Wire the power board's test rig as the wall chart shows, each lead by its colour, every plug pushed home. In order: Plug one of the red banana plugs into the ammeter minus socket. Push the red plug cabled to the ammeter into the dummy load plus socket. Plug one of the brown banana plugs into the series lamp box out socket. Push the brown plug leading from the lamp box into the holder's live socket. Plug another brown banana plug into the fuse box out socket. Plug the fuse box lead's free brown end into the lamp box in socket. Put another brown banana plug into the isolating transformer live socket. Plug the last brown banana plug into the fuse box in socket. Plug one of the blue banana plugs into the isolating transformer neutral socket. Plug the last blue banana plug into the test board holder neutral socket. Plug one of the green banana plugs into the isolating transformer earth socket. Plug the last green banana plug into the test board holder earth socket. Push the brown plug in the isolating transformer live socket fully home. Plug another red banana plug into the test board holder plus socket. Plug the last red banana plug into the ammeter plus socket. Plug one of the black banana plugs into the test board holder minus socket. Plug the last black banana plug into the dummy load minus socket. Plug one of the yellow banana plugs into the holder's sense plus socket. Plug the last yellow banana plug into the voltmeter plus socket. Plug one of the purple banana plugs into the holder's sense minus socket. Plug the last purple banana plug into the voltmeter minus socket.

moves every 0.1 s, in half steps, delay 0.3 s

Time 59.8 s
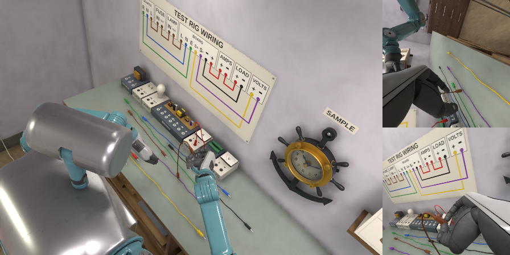C547 R529718422445550567575495566001t518534606i519556608m506545564e553727309 L492748436542583536434500575016t515475625i515431625m506457574e391721457

L575550481492500484500m500500501
L581558481492500484500m500500501
L576558486493500486500
L561554494496500491500
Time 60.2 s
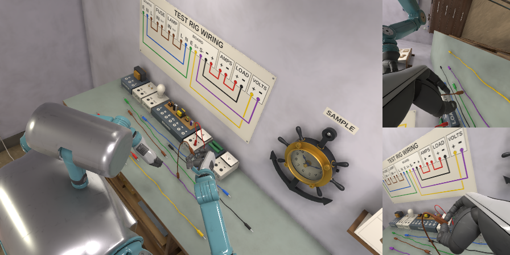C547 R529718422445550567575495566001t518534606i519556608m506545564e553727309 L499752434546582535434505575009t515470624i516435625m506457574e395727455

L546546505
L531536510
L520526509
L513518507
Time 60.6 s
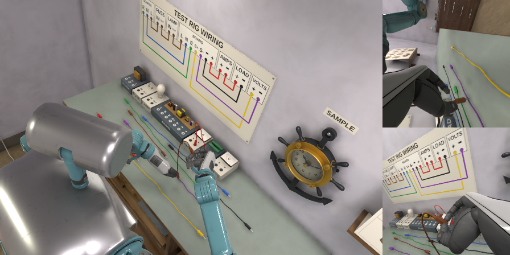C547 R529718422445550567575495566001t518534606i519556608m506545564e553727309 L515764431554579530435515575012t515472625i515434625m506457575e405737448

L509512506
hold
hold
hold
